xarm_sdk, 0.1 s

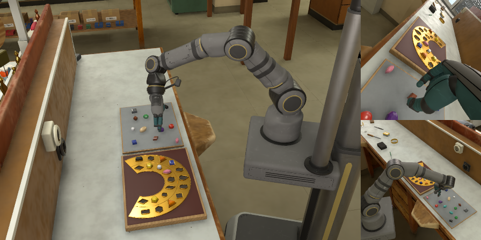R 488 106 53, 0 -3 -100, -17 99 -3, 15, tips 13 20 104, 13 59 106, 5 36 62. Base. Camera 155 1105 808, 20 -79 -57, -97 -23 -3
arm.set_servo_cartesian([488.1, 105.8, 52.8, -178.1, -0.1, -170.5])
arm.set_gripper_position(155)
arm.move_thumb(12.7, 20.0, 104.1)
arm.move_index(13.0, 58.5, 105.7)
arm.move_middle(5.2, 36.2, 62.2)
base.move(0.0, 0.0, 0.0)

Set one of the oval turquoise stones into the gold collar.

arm.set_servo_cartesian([508.8, 49.1, 45.4, -179.1, -0.2, -173.9])
arm.move_thumb(12.9, 20.1, 104.1)
arm.move_index(13.0, 58.1, 105.6)
arm.move_middle(5.2, 36.2, 62.3)
base.move(0.1, -0.1, 0.0)
